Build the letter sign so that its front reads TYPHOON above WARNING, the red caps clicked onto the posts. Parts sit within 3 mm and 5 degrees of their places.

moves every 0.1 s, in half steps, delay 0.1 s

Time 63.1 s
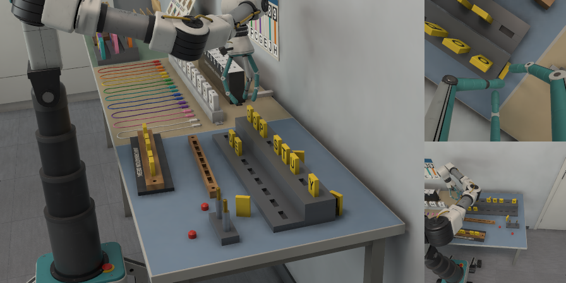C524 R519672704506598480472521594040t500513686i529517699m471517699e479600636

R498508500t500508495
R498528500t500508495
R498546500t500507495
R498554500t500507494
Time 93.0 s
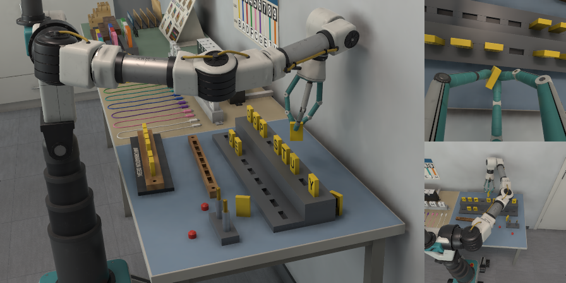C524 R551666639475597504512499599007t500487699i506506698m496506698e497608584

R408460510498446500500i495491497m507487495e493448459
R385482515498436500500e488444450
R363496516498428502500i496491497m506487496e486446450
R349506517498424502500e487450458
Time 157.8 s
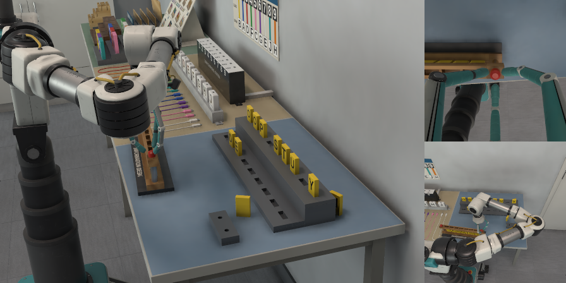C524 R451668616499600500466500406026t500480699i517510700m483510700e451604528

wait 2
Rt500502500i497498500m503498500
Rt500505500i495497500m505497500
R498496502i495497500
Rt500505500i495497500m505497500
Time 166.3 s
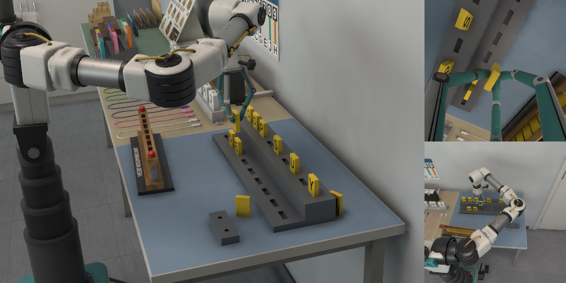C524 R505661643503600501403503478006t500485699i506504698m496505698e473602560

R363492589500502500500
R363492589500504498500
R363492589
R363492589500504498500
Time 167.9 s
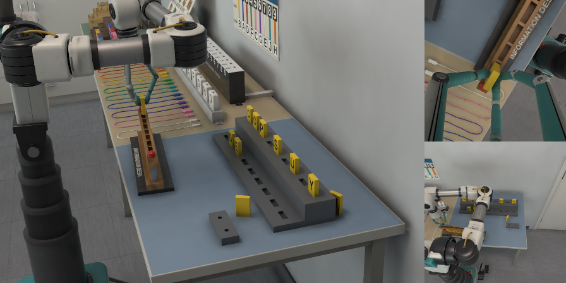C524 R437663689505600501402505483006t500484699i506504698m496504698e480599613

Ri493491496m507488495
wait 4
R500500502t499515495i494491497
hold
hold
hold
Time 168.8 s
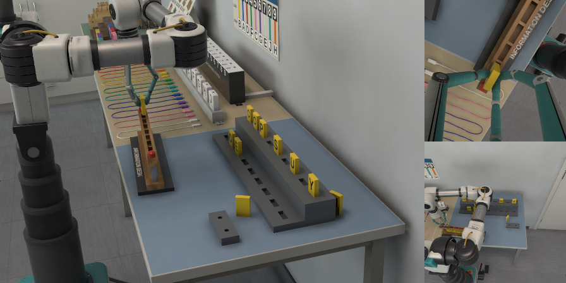C524 R437663689505600501402505483006t500484699i506504698m496504698e480599613

hold
R496500503
R494502503496504499500
R494506503494504499500t499515495i494490496
R494508503494504499500
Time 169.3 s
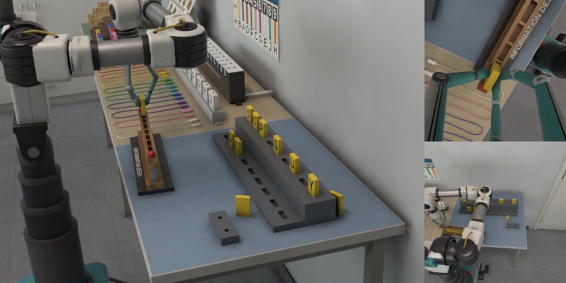C524 R437664689505600500401505484006t500484699i506504698m496504698e480599614

R496510501
R496512501
R498512502
R498512502
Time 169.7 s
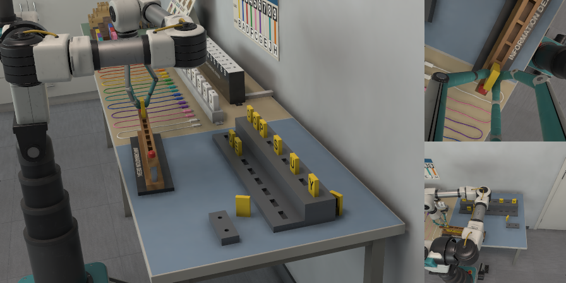C524 R437666689505600498401505485006t500484699i506504698m496504698e479600616

R498512502
R498512502
R498510502
R498510502
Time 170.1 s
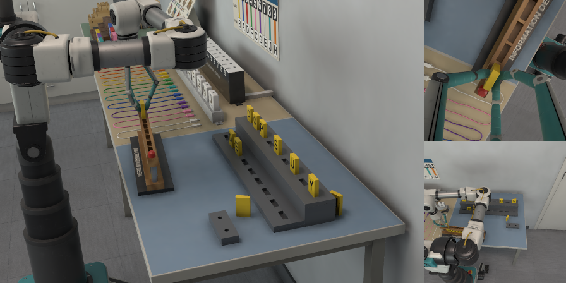C524 R437668689505600498401505485006t500484699i506504698m496504698e479601616

R498508502t499515495i495489496m506489496
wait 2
Rt499511496i496492497m505492497
R498498502t500504499i499497499m502497499
Rt500499500i501500500m499500500
Rt500499500i501501500m499501500
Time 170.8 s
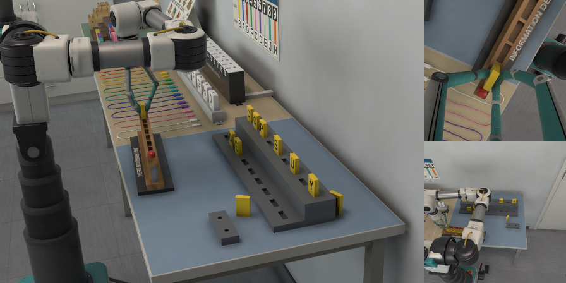C524 R437669689505600498401505485007t500484699i506504698m496504698e479602616

Rt500499500i502501500m498501500
Rt500498500i502501500m497501500
Rt500495500i507503500m492503500
R498494500t500489500i513507501m485507501
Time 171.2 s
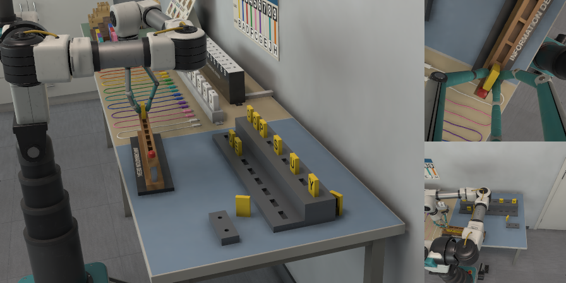C524 R437669689505600498401505485012t500481699i508505698m494506698e479602616

R498474500t500488500i515508501m483508501
R498450500t500493500
R505430495t500499500i505503500
R516422484t500502500e504438472
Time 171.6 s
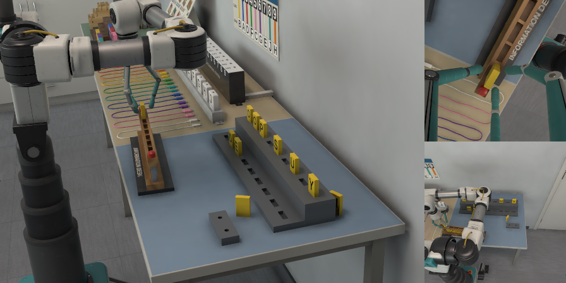C524 R437666689505600498401505485045t500468699i524514699m476514700e479600615

R539432461e509432431
R565446436e510448396
R586468412500498502500e508480364
R600484398e502504349
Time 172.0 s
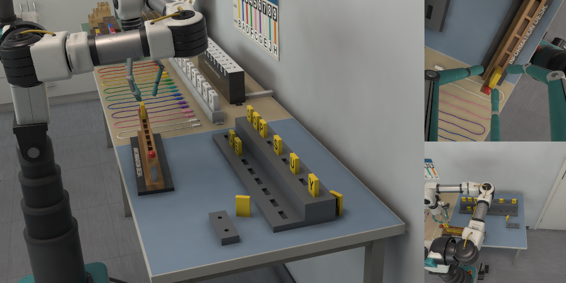C524 R442655684506600498401505485046t500470699i525515699m474514700e480590607

R609498391500498502500e492516344
R609506389500496502500e482520348
R611510390e473520355
R611512390500496500500e464518360
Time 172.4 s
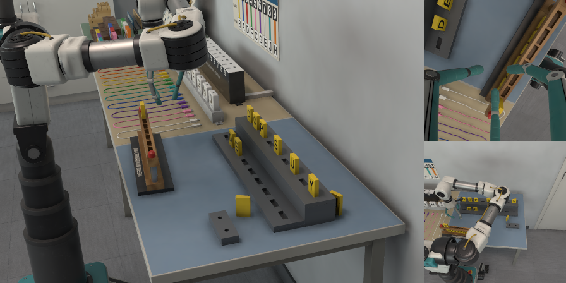C524 R460654666504600499401504483046t500470699i525515699m474514700e480592582

R611512390e459516369
R611512390500496500500e455512383
R611512390498496502500
R611512390
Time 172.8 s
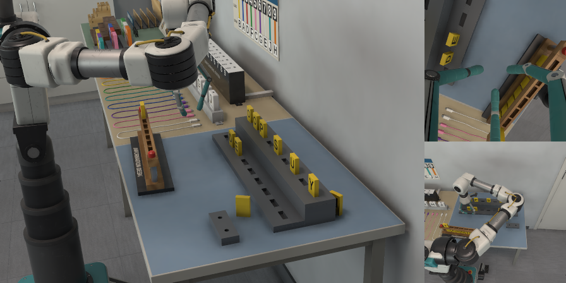C524 R478656648503600499402503481046t500470699i525515699m474514700e473594560

R611512390500498502500
R611512390500496500500
R611512390
R611512390500496500500
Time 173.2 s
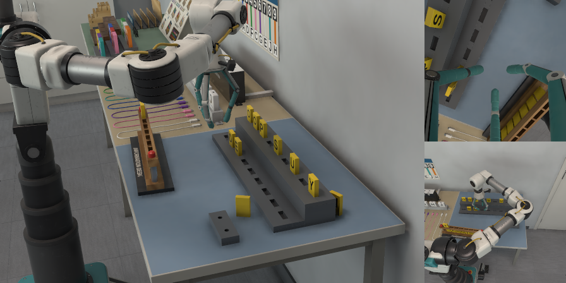C524 R497658629501600500402501479046t500470699i525515699m474514700e466596547

R611512390
R611510390500496500500
R610510387
R610510387498496500500
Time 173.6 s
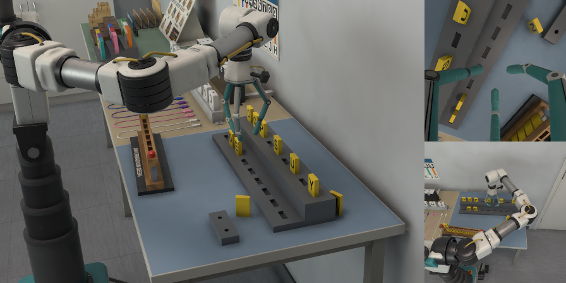C524 R516661610500600500403500477046t500470699i525515699m474514700e462598540

R610512387
R611514390498498500500
R609518393500498500500e519498527
R602522398
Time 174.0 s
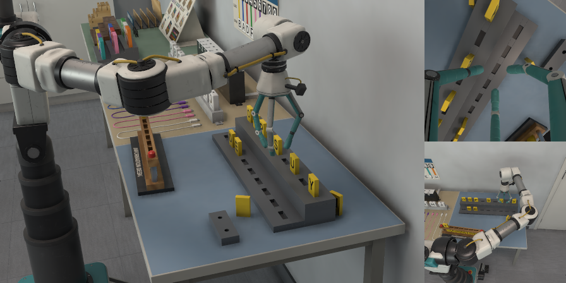C524 R534663592499600500403499476046t500470699i525515699m474514700e462598540

R584524416498498498500
R563526436
R537522463
R521518481
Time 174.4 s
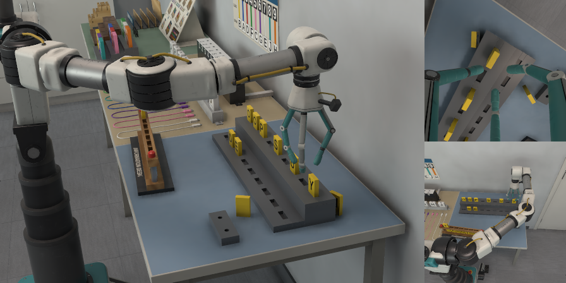C524 R549667576498600500403498475046t500470699i525515699m474514700e466598546

R507510493
hold
hold
hold
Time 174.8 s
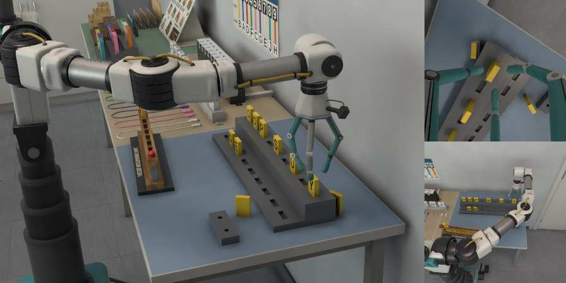C524 R552670573499600500403499475046t500470699i525515699m474514700e467599548

hold
hold
hold
R496494501
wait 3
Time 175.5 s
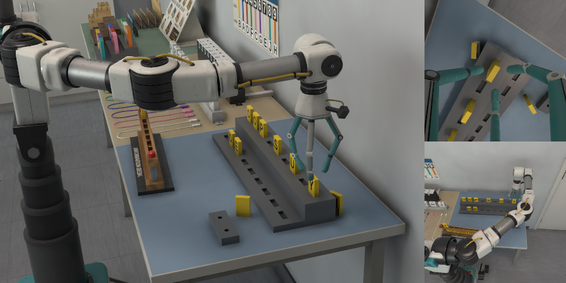C524 R552670574499600499403499475046t500470699i525515699m474514700e467599547

hold
R496512503t500505500i496498500m505498500
R496528503502500498500
R496542501t500505500i496498500m504498500
R496544501t500505500i496498500m504497500
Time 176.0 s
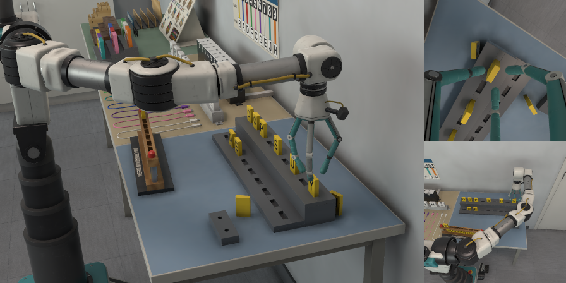C524 R552673574500600500403500475037t500475699i522513699m479513700e466601547

R496536501t500505500i496498500m504497500
R498524502t500505500i497498500m504497500
R498512502t500505500i497498500m504498500
Rt500505500i497498500m504498500
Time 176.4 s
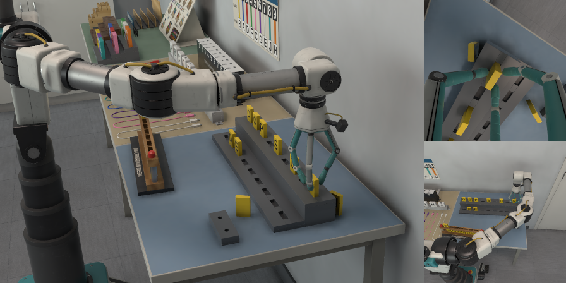C524 R552679574500600500403500475027t500481699i518511699m483510699e466603547

Rt500505500i497498500m504498500
Rt500505500i497498500m504498500
Rt500500499i496498500m504497500
Rt500499500i496497500m500499500
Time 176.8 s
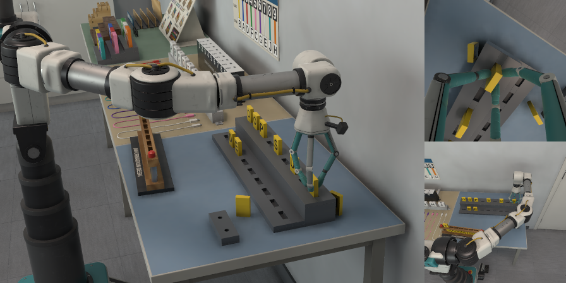C524 R552679574500600501403500475017t500486700i514509699m488508700e466603547

Ri496497500
Ri496497500
R496484501i496497500
R496464503i495497500
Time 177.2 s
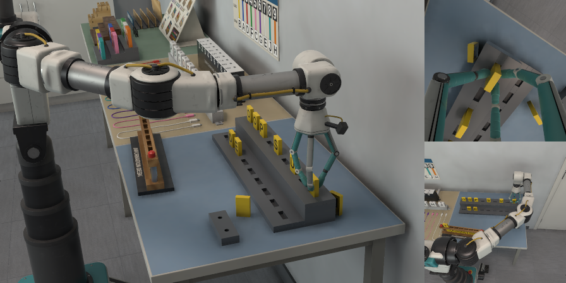C524 R552679574500600501403500475016t500484700i511507700m488507700e466603547

R486444512t500504499i497498499m504498499
R468432526t500509497i493495496m510494496
R445434547t500514495i488491494m514491494
R420442570t500514495i488489494
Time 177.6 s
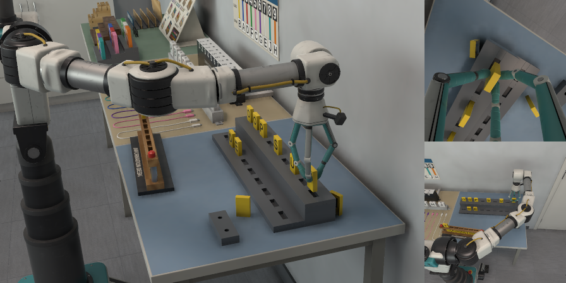C524 R551673575500600500403500475011t500485700i507506699m491506699e465601545

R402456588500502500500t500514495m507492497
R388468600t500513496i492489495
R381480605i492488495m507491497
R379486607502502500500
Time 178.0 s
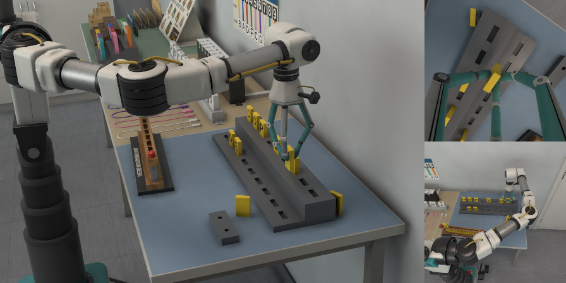C524 R537665588501600500403501475007t500486699i504506698m494506698e461599539

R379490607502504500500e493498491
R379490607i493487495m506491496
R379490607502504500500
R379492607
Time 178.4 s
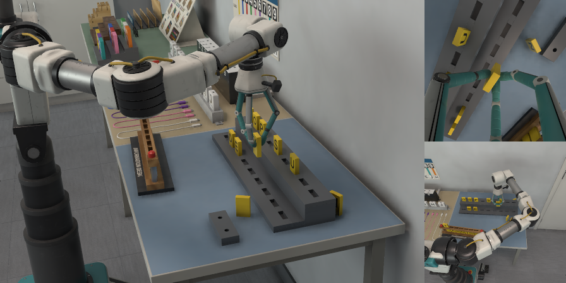C524 R515663608502600501403502477007t500485699i505505698m494505698e460598538

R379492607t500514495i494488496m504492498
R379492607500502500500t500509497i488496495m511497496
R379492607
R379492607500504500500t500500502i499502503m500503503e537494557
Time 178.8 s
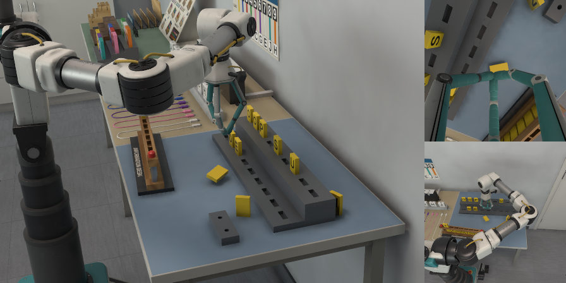C524 R496662626503600501402503478000t500492697i504501697m495501697e464598544

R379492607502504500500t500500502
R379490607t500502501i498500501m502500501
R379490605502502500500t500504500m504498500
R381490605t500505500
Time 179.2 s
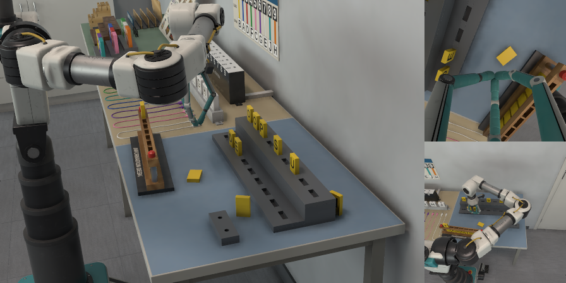C524 R479661641504600501402504480001t500492699i505503700m494503700e470597553

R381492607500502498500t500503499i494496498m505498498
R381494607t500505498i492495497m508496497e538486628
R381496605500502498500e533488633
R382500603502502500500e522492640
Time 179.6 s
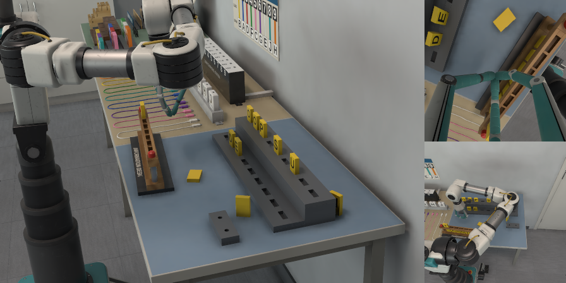C524 R458660661505600501402505481000t500494700i504503700m495502700e479595579

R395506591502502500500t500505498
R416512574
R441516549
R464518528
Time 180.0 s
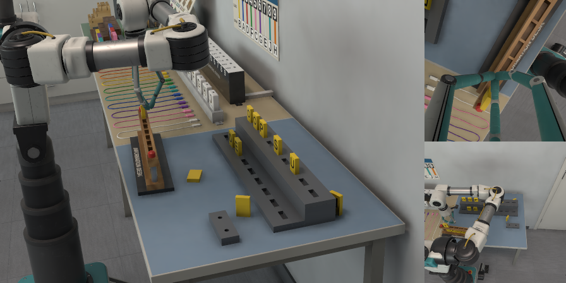C524 R443661675505600501402505482000t500494700i504503700m495502700e481595596

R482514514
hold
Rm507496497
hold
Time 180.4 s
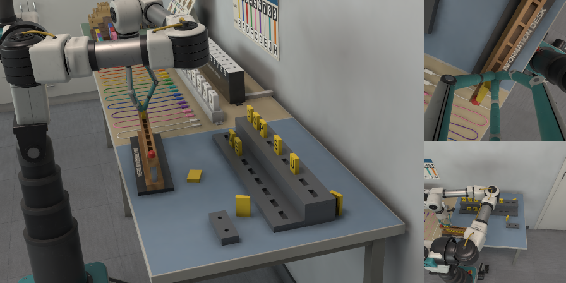C524 R439664678505600502402505482000t500494699i504503700m495502700e481596601

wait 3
R498500502i493495497m506497497
hold
hold
Rt500497499i504502499m496503499
Rt500495500m496503500
Rt500494500
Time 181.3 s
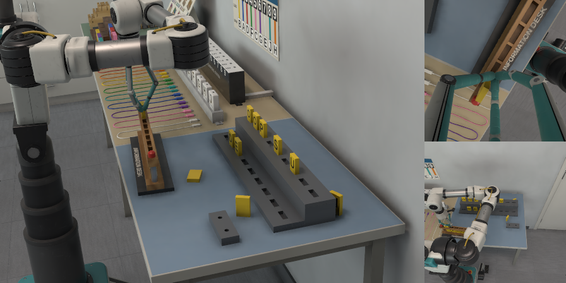C524 R439664678505600502402505482000t500493699i505503700m494503699e481596601

Rt500493501i503502500
Rt500493501
Rt500493501
Rt500493501
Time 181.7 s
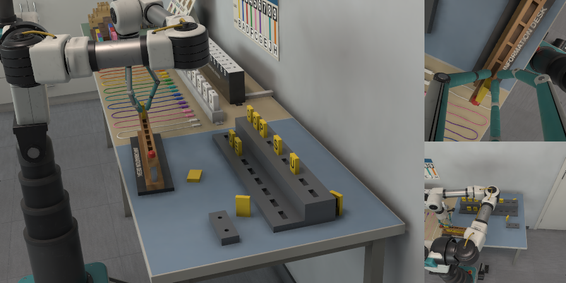C524 R439664678505600502402505482012t500484700i509505699m491505700e481596601

Rt500493501
Rt500494501
Rt500494500
Rt500495500
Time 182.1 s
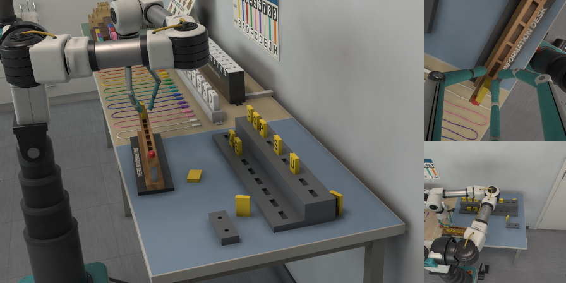C524 R439664678505600502402505482018t500475701i510506699m491505700e481596601

Rt500495500
Rt500494500
Rt500494500
R505504493498502500500t500493500
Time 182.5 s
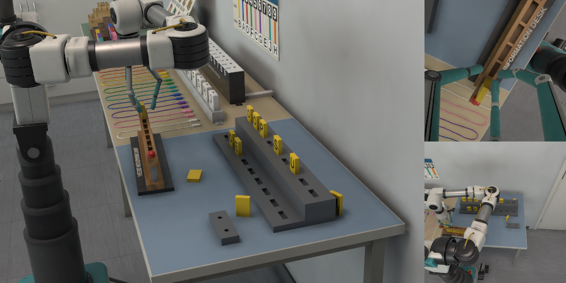C524 R439664678505600502402505482023t500468701i510506699m491505700e481596601

R519512476496504499500t500493500
R540526453486508498500t500493500
R564542430474516499500t500493499
R580554412462522499500t500493499
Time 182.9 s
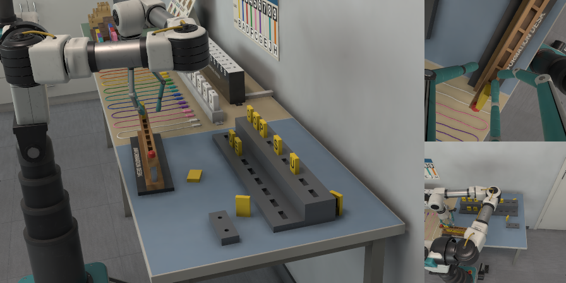C524 R442666675505600499401505484029t500458701i510506699m491505700e481597598

R589562403456528500500t500493499e497500461
R594564399451530502500t500493499e498486469
R594568399451530504500e498478482
R587570407453528504500e499482492
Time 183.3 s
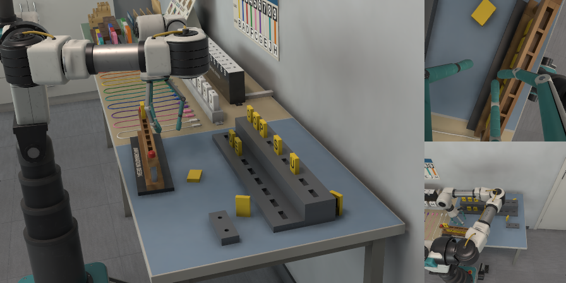C524 R456675658502597476400502497036t500449700i510506699m491505700e481598591

R579570418459524505500e500500498
R563564434469518504500
R545560449482512502500
R528548467490506499500
